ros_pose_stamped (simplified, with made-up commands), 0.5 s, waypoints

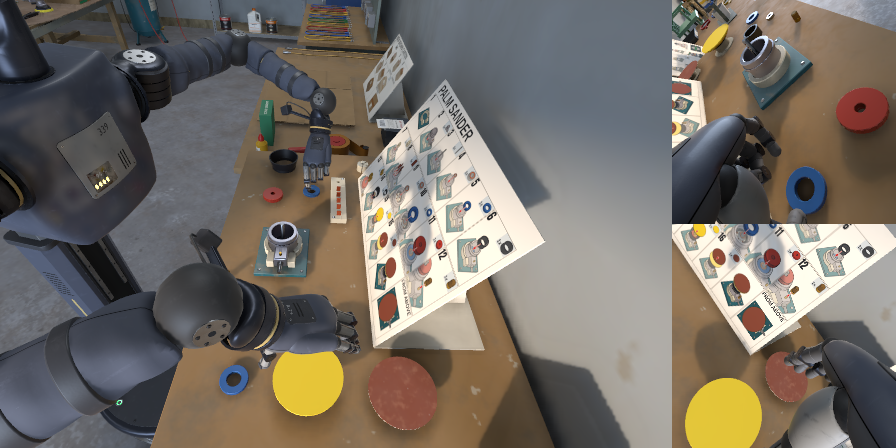R 564 -218 196, 0 0 -100, 79 61 0, 96, tips 15 -12 123, 21 106 124, 4 106 125, -13 107 122, -28 104 102. L 427 342 47, 0 2 -100, -10 100 2, 38, tips 15 -10 114, 15 -83 115, 6 -43 74, -10 -40 66, -21 -40 59. Base. Camera 624 -430 656, -10 70 -70, 98 20 6
right_pose: {position: {x: 0.5638, y: -0.2176, z: 0.1959}, orientation: {x: 0.439, y: 0.899, z: 0.000, w: 0.002}}
right_gripper: {position: 0.0960}
right_thumb: {thumb_x: 0.0150, thumb_y: -0.0121, thumb_z: 0.1231}
right_index: {index_x: 0.0211, index_y: 0.1056, index_z: 0.1242}
right_middle: {middle_x: 0.0040, middle_y: 0.1063, middle_z: 0.1253}
right_ring: {ring_x: -0.0125, ring_y: 0.1067, ring_z: 0.1216}
right_little: {little_x: -0.0281, little_y: 0.1044, little_z: 0.1022}
left_pose: {position: {x: 0.4265, y: 0.3421, z: 0.0469}, orientation: {x: 0.049, y: -0.999, z: -0.009, w: 0.001}}
left_gripper: {position: 0.0380}
left_thumb: {thumb_x: 0.0153, thumb_y: -0.0102, thumb_z: 0.1145}
left_index: {index_x: 0.0154, index_y: -0.0831, index_z: 0.1150}
left_middle: {middle_x: 0.0064, middle_y: -0.0434, middle_z: 0.0741}
left_ring: {ring_x: -0.0098, ring_y: -0.0400, ring_z: 0.0658}
left_little: {little_x: -0.0213, little_y: -0.0395, little_z: 0.0589}
base: {forward: 0.0000, left: 0.0000, turn_left: 0.000}

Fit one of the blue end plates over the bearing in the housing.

right_pose: {position: {x: 0.5639, y: -0.2182, z: 0.1956}, orientation: {x: 0.439, y: 0.899, z: 0.001, w: 0.002}}
right_thumb: {thumb_x: 0.0149, thumb_y: -0.0120, thumb_z: 0.1231}
left_pose: {position: {x: 0.4285, y: 0.3452, z: 0.0043}, orientation: {x: 0.045, y: -0.999, z: -0.014, w: 0.001}}
left_gripper: {position: 0.0376}
left_thumb: {thumb_x: 0.0152, thumb_y: -0.0102, thumb_z: 0.1145}
left_middle: {middle_x: 0.0064, middle_y: -0.0438, middle_z: 0.0736}
left_ring: {ring_x: -0.0098, ring_y: -0.0399, ring_z: 0.0656}
left_little: {little_x: -0.0210, little_y: -0.0396, little_z: 0.0591}
base: {forward: 0.0001, left: 0.0000, turn_left: 0.000}
